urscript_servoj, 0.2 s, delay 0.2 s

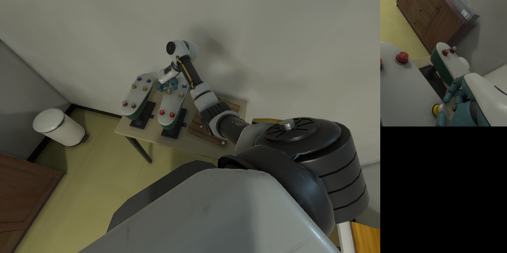R joints 36 13 73 47 -95 -65, 552 -236 190, 0 0 -100, 37 93 0, 9, tips 18 30 106, 18 64 108, 7 44 67, -10 41 60, -22 39 55. Torso joints 441. Base. Head -33 61. Camera 48 -40 785, 40 -26 -88, -54 -84 0
servoj([0.6237, 0.2325, 1.2758, 0.8128, -1.6587, -1.1344])
rq_move(232)
set_thumb([0.018, 0.030, 0.106])
set_index([0.018, 0.064, 0.108])
set_middle([0.007, 0.044, 0.067])
set_ring([-0.010, 0.041, 0.060])
set_little([-0.022, 0.039, 0.055])
set_torso([0.441])
set_base([0.000, 0.000, 0.0000])
set_head([-0.5756, 1.0668])

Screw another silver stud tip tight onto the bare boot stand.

servoj([0.6249, 0.2181, 1.2793, 0.8076, -1.6822, -1.1563])
rq_move(234)
set_thumb([0.018, 0.031, 0.106])
set_middle([0.006, 0.044, 0.073])
set_ring([-0.010, 0.039, 0.064])
set_little([-0.021, 0.039, 0.057])
set_base([0.000, 0.000, 0.0002])
